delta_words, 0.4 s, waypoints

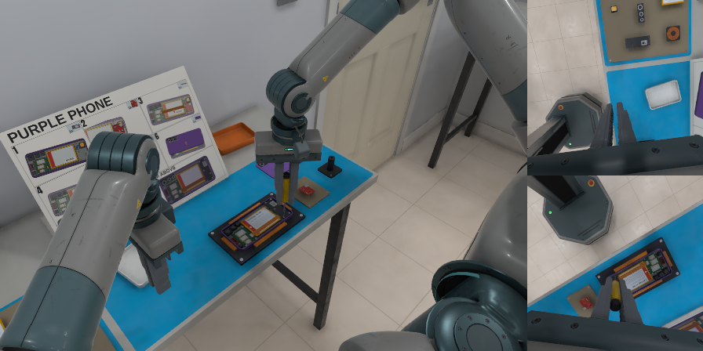R 50 614 630, 0 100 -1, -100 0 -7, 14. L -172 570 383, 0 100 0, -70 0 71, 9. Base. Camera 1545, 0 66 75, 100 0 0

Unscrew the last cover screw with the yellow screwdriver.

R down 6 tipaway 1 cw 41 close 14 L right 0 open 1 B500500500
